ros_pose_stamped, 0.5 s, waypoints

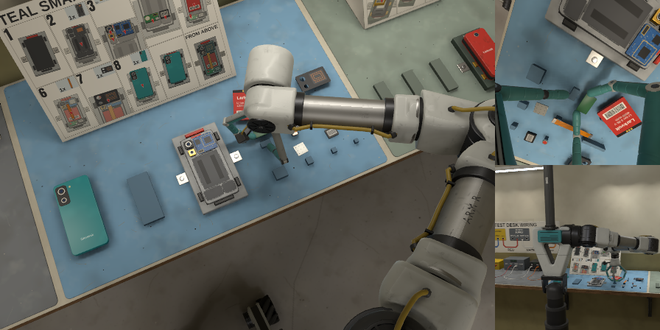R 496 -291 -8, 0 0 -100, 100 -2 0, 38, tips 0 -23 166, 23 12 167, -24 12 167. Base. Camera 115 -80 993, 33 -14 -93, -42 -91 -1
pose: {position: {x: 0.4958, y: -0.2911, z: -0.0085}, orientation: {x: -0.714, y: -0.700, z: 0.002, w: 0.001}}
gripper: {position: 0.0381}
thumb: {thumb_x: 0.0000, thumb_y: -0.0232, thumb_z: 0.1663}
index: {index_x: 0.0234, index_y: 0.0119, index_z: 0.1671}
middle: {middle_x: -0.0241, middle_y: 0.0120, middle_z: 0.1673}
base: {forward: 0.0000, left: 0.0000, turn_left: 0.000}

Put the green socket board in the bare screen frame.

pose: {position: {x: 0.4776, y: -0.2883, z: -0.0089}, orientation: {x: -0.714, y: -0.700, z: 0.001, w: 0.001}}
gripper: {position: 0.0236}
thumb: {thumb_x: 0.0000, thumb_y: -0.0230, thumb_z: 0.1662}
index: {index_x: 0.0190, index_y: 0.0110, index_z: 0.1657}
middle: {middle_x: -0.0190, middle_y: 0.0106, middle_z: 0.1656}
base: {forward: 0.0001, left: 0.0000, turn_left: 0.000}
